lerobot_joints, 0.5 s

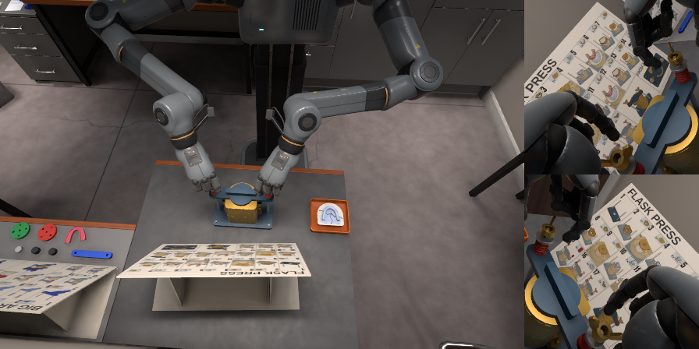R joints 25 77 -42 125 53 -49 32, 535 -224 203, -1 0 -100, 90 45 -1, 31, tips 17 14 124, 26 79 125, 6 44 75, -13 40 67. L joints 53 37 -67 110 35 -65 51, 545 -52 203, 0 -1 -100, -84 55 0, 32, tips 17 -13 124, 26 -79 125, 6 -44 75, -13 -40 67. Torso joints 805. Base. Camera 931 -74 926, -50 0 -86, 0 100 0
{"right_j1.pos": 25.0, "right_j2.pos": 76.6, "right_j3.pos": -42.2, "right_j4.pos": 124.7, "right_j5.pos": 52.7, "right_j6.pos": -49.1, "right_j7.pos": 32.1, "right_grip.pos": 33, "right_thumb_x.pos": 16.6, "right_thumb_y.pos": 13.6, "right_thumb_z.pos": 123.8, "right_index_x.pos": 26.5, "right_index_y.pos": 79.1, "right_index_z.pos": 125.3, "right_middle_x.pos": 5.6, "right_middle_y.pos": 43.6, "right_middle_z.pos": 74.8, "right_ring_x.pos": -13.1, "right_ring_y.pos": 40.1, "right_ring_z.pos": 66.6, "left_j1.pos": 53.4, "left_j2.pos": 37.4, "left_j3.pos": -67.3, "left_j4.pos": 109.8, "left_j5.pos": 35.1, "left_j6.pos": -65.1, "left_j7.pos": 51.3, "left_grip.pos": 33, "left_thumb_x.pos": 16.5, "left_thumb_y.pos": -13.0, "left_thumb_z.pos": 123.9, "left_index_x.pos": 26.5, "left_index_y.pos": -79.0, "left_index_z.pos": 125.2, "left_middle_x.pos": 5.6, "left_middle_y.pos": -43.9, "left_middle_z.pos": 74.8, "left_ring_x.pos": -13.1, "left_ring_y.pos": -40.1, "left_ring_z.pos": 66.7, "t1.pos": 805.1, "forward.pos": 0.0, "left.pos": 0.0, "turn_left.pos": 0.0}

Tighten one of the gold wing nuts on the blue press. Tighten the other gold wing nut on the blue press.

{"right_j1.pos": 23.6, "right_j2.pos": 79.2, "right_j3.pos": -40.9, "right_j4.pos": 125.4, "right_j5.pos": 54.6, "right_j6.pos": -47.5, "right_j7.pos": 31.1, "right_grip.pos": 33, "right_thumb_x.pos": 16.7, "right_thumb_y.pos": 13.7, "right_thumb_z.pos": 123.8, "right_index_x.pos": 26.1, "right_index_y.pos": 79.3, "right_index_z.pos": 125.3, "right_middle_x.pos": 5.6, "right_middle_y.pos": 43.6, "right_middle_z.pos": 74.9, "right_ring_x.pos": -13.1, "right_ring_y.pos": 40.1, "right_ring_z.pos": 66.8, "left_j1.pos": 52.6, "left_j2.pos": 38.6, "left_j3.pos": -67.2, "left_j4.pos": 112.7, "left_j5.pos": 34.2, "left_j6.pos": -66.4, "left_j7.pos": 52.4, "left_grip.pos": 33, "left_thumb_x.pos": 16.6, "left_thumb_y.pos": -12.2, "left_thumb_z.pos": 124.1, "left_index_x.pos": 26.0, "left_index_y.pos": -79.1, "left_index_z.pos": 125.2, "left_middle_x.pos": 5.6, "left_middle_y.pos": -44.0, "left_middle_z.pos": 74.3, "left_ring_x.pos": -13.2, "left_ring_y.pos": -40.4, "left_ring_z.pos": 66.1, "t1.pos": 805.1, "forward.pos": 0.0, "left.pos": 0.0, "turn_left.pos": 0.0}
